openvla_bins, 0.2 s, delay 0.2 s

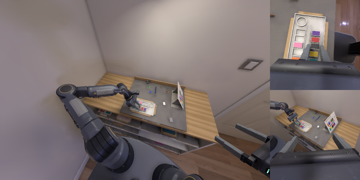R 364 166 344, -32 -27 91, 93 -28 25, 110. L 27 136 753, 54 66 52, -27 73 -63, 29. Base. Camera 715, 0 -66 -75

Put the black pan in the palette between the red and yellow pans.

128 128 128 128 128 128 255 128 131 132 128 128 128 58 128 128 128
